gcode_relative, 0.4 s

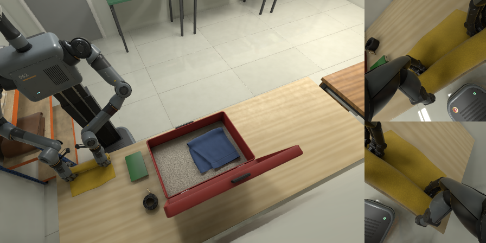R 358 -208 33, -38 6 -92, 91 -14 -39, 62, tips 16 8 123, 27 86 124, 6 86 124, -16 86 121. L 389 -17 33, -37 6 -93, -91 14 38, 62, tips 16 -8 123, 27 -86 125, 6 -86 124, -16 -86 121. Base. Camera 1069 229 1172, -46 26 -85, 54 84 -4

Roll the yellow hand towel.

T1 G91 G1 X-13.5 Y2.2 Z-0.9 A0.0 B0.0 C0.0 S61.7
T1 M100 (index) 0.0 -1.0 0.0
T2 G91 G1 X-13.6 Y2.3 Z0.9 A0.0 B0.0 C0.0 S61.3
